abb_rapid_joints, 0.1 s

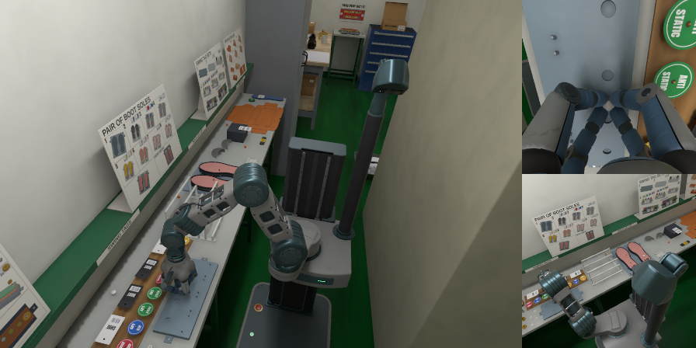R joints 15 58 21 115 0 44 60, 325 -384 881, 1 -1 -100, -69 -73 0, 12, tips 0 -16 156, 15 0 156, 0 15 156, -16 0 156. Torso joints 578. Base. Camera 967 -11 1855, -81 -15 -56, -21 98 5
MoveAbsJ [15.4,57.6,21.0,114.5,-0.3,44.0,60.4], vmax, fine, tool0;
g_MoveTo 11.9;
Set_thumb [0.0,-15.9,156.1];
Set_index [15.0,0.0,156.2];
Set_middle [0.0,15.0,156.1];
Set_ring [-15.7,0.0,156.4];
Set_torso [578.1];
Set_base [0.0,0.0,0.0];

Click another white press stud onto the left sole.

MoveAbsJ [15.4,57.6,21.0,114.6,-0.2,44.0,60.4], vmax, fine, tool0;
g_MoveTo 0.0;
Set_thumb [0.0,-11.9,154.8];
Set_index [7.5,0.0,152.8];
Set_middle [0.0,8.0,153.6];
Set_ring [-8.6,0.0,153.4];
Set_base [0.1,0.0,0.0];
